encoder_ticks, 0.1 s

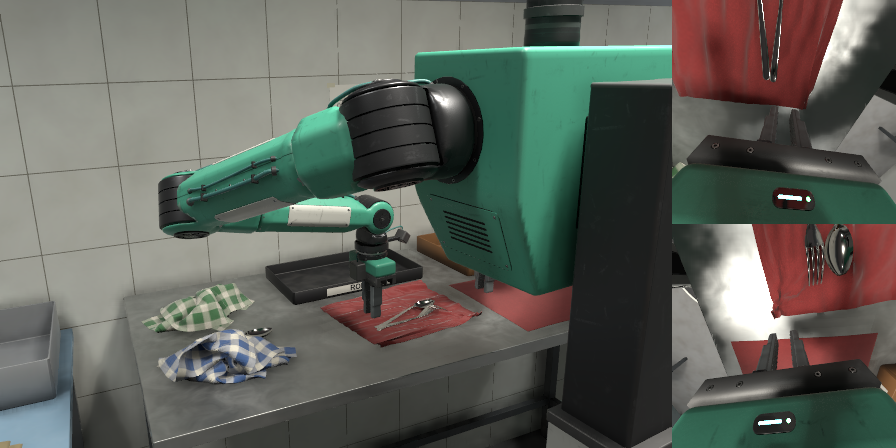R joints 73 57 -107 127 64 -68 -15, 397 -234 72, -1 5 -100, 100 0 -1, 18. L joints 69 27 -100 114 64 -80 1, 429 50 68, 1 -1 -100, -100 0 -1, 18. Torso joints 780. Base. Camera -508 642 567, 85 -46 -27, -48 -87 -3
2883,2699,826,3487,2776,1270,1873,18,2838,2357,905,3343,2779,1142,2055,18,780,0,0,2048

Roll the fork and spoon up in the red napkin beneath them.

2883,2701,826,3487,2777,1271,1870,18,2836,2346,907,3332,2780,1141,2059,14,781,0,0,2048
